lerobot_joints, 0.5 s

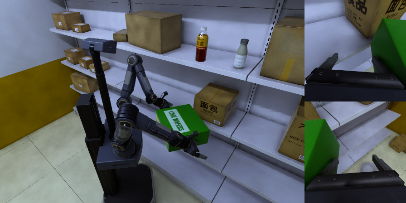R joints 25 15 11 117 62 3 85, 534 -292 1006, 73 13 -67, 18 -98 0, 106. L joints -7 20 22 136 69 -53 125, 449 142 1009, 78 15 -61, 18 -98 -1, 107. Torso joints 521. Camera 230 -1009 1880, 4 83 -56, 100 -8 -5
{"right_j1.pos": 24.5, "right_j2.pos": 15.0, "right_j3.pos": 10.8, "right_j4.pos": 116.7, "right_j5.pos": 61.7, "right_j6.pos": 2.7, "right_j7.pos": 85.3, "right_grip.pos": 97, "left_j1.pos": -7.5, "left_j2.pos": 20.0, "left_j3.pos": 22.5, "left_j4.pos": 136.4, "left_j5.pos": 68.7, "left_j6.pos": -52.5, "left_j7.pos": 125.0, "left_grip.pos": 97, "t1.pos": 521.4}

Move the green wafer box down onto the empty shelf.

{"right_j1.pos": 31.9, "right_j2.pos": 16.3, "right_j3.pos": 16.1, "right_j4.pos": 115.5, "right_j5.pos": 61.8, "right_j6.pos": 4.9, "right_j7.pos": 81.0, "right_grip.pos": 100, "left_j1.pos": -13.6, "left_j2.pos": 25.6, "left_j3.pos": 24.7, "left_j4.pos": 135.2, "left_j5.pos": 73.6, "left_j6.pos": -60.4, "left_j7.pos": 129.3, "left_grip.pos": 100, "t1.pos": 521.7}
